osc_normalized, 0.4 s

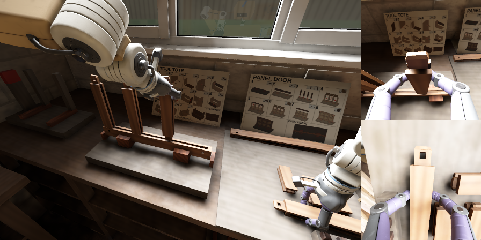R 443 -250 31, 0 0 -100, 100 3 0, 36, tips 0 -26 146, 0 26 147. L 515 226 302, 78 4 -62, 5 -100 -1, 28, tips 0 21 145, 0 -24 146. Base. Head 20 34. Camera 109 30 517, 77 28 -57, 34 -94 0

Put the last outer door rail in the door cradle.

[0.000, -0.002, -0.001, 0.000, 0.000, 0.000, 0.73, 0.000, 0.194, -0.105, 0.000, -0.262, -0.171, -0.003, -0.001, -0.132, 0.000, 0.000, 0.000, 0.79, 0.000, 0.000, 0.000, 0.000, 0.000, 0.000, 0.000, 0.000, 0.000, 0.000, 0.000]
